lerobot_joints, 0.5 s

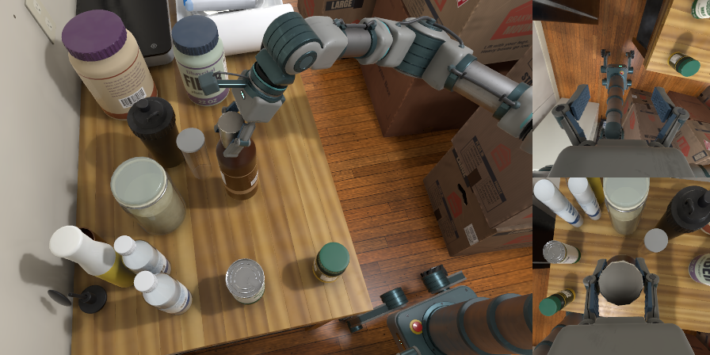R joints 65 73 -38 91 75 -84 12, 550 -524 1187, 55 1 -84, 0 -100 -1, 46. L joints 114 10 -90 84 -68 96 -105, 452 -40 1222, 0 0 -100, 0 -100 0, 96. Torso joints 435. Base. Camera 604 -164 1750, -15 -41 -90, -93 36 -1
{"right_j1.pos": 64.9, "right_j2.pos": 72.9, "right_j3.pos": -38.1, "right_j4.pos": 91.4, "right_j5.pos": 75.3, "right_j6.pos": -84.2, "right_j7.pos": 11.9, "right_grip.pos": 48, "left_j1.pos": 113.5, "left_j2.pos": 10.1, "left_j3.pos": -89.7, "left_j4.pos": 84.2, "left_j5.pos": -68.0, "left_j6.pos": 96.2, "left_j7.pos": -104.7, "left_grip.pos": 100, "t1.pos": 435.2, "forward.pos": 0.0, "left.pos": 0.0, "turn_left.pos": 0.0}

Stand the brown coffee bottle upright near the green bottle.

{"right_j1.pos": 57.3, "right_j2.pos": 88.2, "right_j3.pos": -35.7, "right_j4.pos": 118.0, "right_j5.pos": 84.2, "right_j6.pos": -79.2, "right_j7.pos": 25.9, "right_grip.pos": 37, "left_j1.pos": 113.5, "left_j2.pos": 10.3, "left_j3.pos": -89.7, "left_j4.pos": 84.4, "left_j5.pos": -68.0, "left_j6.pos": 96.2, "left_j7.pos": -104.6, "left_grip.pos": 100, "t1.pos": 435.4, "forward.pos": 0.0, "left.pos": 0.0, "turn_left.pos": 0.0}
